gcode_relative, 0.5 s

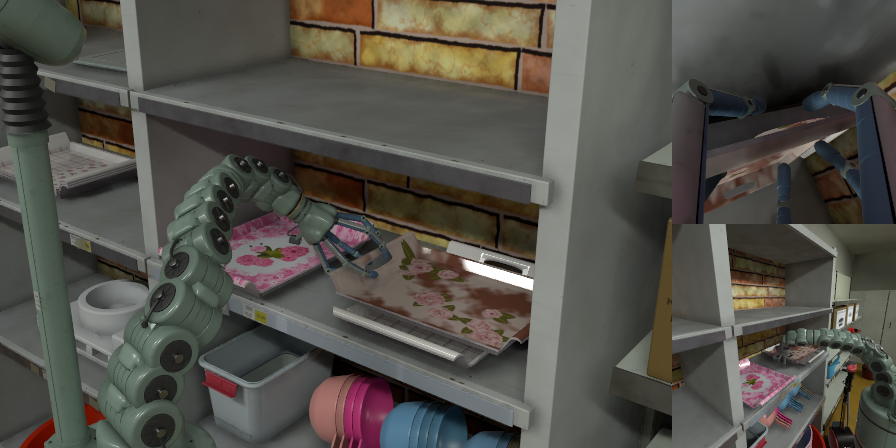R 708 34 1221, 54 -56 -63, 50 -39 77, 66, tips 0 -39 191, 39 -13 192, 23 32 192, -23 32 192, -39 -13 192. Camera -682 -1023 2009, 71 60 -37, 64 -77 -1

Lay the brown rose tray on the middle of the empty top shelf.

G91 G1 X3.9 Y-3.8 Z-9.0 A1.3 B-0.2 C-0.2 S48.0
M100 (thumb) 0.0 8.5 0.0
M100 (index) -9.1 2.6 0.0
M100 (middle) -4.6 -6.3 0.0
M100 (ring) 4.6 -6.3 0.0
M100 (little) 9.4 2.7 0.0
